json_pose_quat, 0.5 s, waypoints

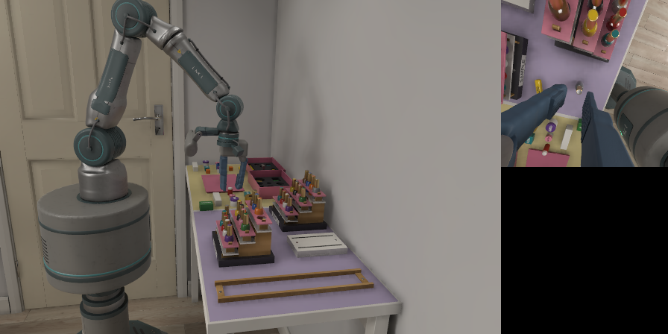R 339 -277 917, -4 1 -100, -93 37 4, 30. Base. Camera -228 -1253 1305, 54 80 -28, 83 -55 3
{"arm": {"position": [0.339, -0.277, 0.917], "rotation": [0.014, 0.559, -0.829, -0.015], "gripper": 0.030}, "base": [0.000, 0.000, 0.000]}

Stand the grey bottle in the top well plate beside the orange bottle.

{"arm": {"position": [0.344, -0.266, 0.840], "rotation": [0.011, 0.559, -0.829, -0.017]}}
